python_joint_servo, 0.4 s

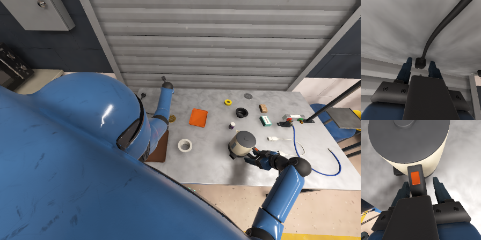R joints -3 13 96 34 -97 -66, 541 -66 900, 13 56 -82, 97 -22 0, 62. L joints 39 35 55 -11 -51 -162, 598 680 871, 39 51 -77, -80 60 0, 46. Torso joints 693. Base. Head 43 54. Camera 84 50 1609, 42 40 -81, 68 -73 0
right.servo_j([-0.058, 0.234, 1.672, 0.589, -1.688, -1.151])
right.gripper.move(0.062)
left.servo_j([0.682, 0.611, 0.955, -0.198, -0.895, -2.828])
left.gripper.move(0.046)
torso.move(0.693)
base.move(0.000, 0.000, 0.000)
head.move(0.753, 0.950)

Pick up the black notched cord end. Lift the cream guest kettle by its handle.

right.servo_j([-0.060, 0.233, 1.670, 0.588, -1.683, -1.152])
right.gripper.move(0.022)
left.servo_j([0.682, 0.610, 0.952, -0.201, -0.887, -2.827])
left.gripper.move(0.006)
head.move(0.751, 0.950)
